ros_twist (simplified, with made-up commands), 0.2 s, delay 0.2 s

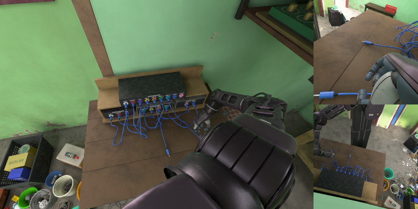R 194 -441 62, -42 11 -90, 46 88 -10, 10, tips 14 23 90, 14 55 91, 5 36 62, -8 33 56, -18 33 50. Base. Head -41 54. Camera 105 -52 745, 45 -38 -81, -65 -76 0

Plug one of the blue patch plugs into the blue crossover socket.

twist: {linear: {x: -0.035, y: 0.038, z: -0.035}, angular: {x: 0.17, y: -0.07, z: 1.12}}
gripper: {position: 0.010}
thumb: {thumb_x: 0.000, thumb_y: 0.000, thumb_z: 0.000}
index: {index_x: 0.000, index_y: 0.000, index_z: 0.000}
middle: {middle_x: 0.000, middle_y: 0.000, middle_z: 0.000}
ring: {ring_x: 0.000, ring_y: 0.000, ring_z: 0.000}
little: {little_x: 0.000, little_y: 0.000, little_z: 0.000}
cmd_vel: {linear: {x: 0.000, y: 0.000}, angular: {z: 0.00}}
head: {pan: 0.00, tilt: 0.00}
